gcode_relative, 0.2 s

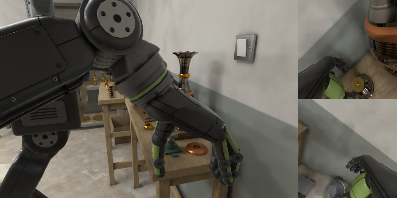R 288 -414 244, 0 0 -100, 99 -17 0, 69, tips 15 5 125, 21 89 126, 4 89 125, -12 90 122, -27 89 109. L 552 263 105, -1 0 -100, -98 17 1, 57, tips 15 -11 124, 24 -83 125, 6 -83 125, -10 -40 66, -21 -39 60. Base. Camera 178 -633 429, 22 93 -30, 97 -23 -2

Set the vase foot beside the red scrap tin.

T1 G91 G1 X0.0 Y0.0 Z0.0 A0.0 B0.0 C0.0 S69.6
T2 G91 G1 X-0.3 Y0.4 Z-6.8 A0.0 B0.0 C0.0 S57.6
T2 M100 (ring) 0.0 -1.1 0.1
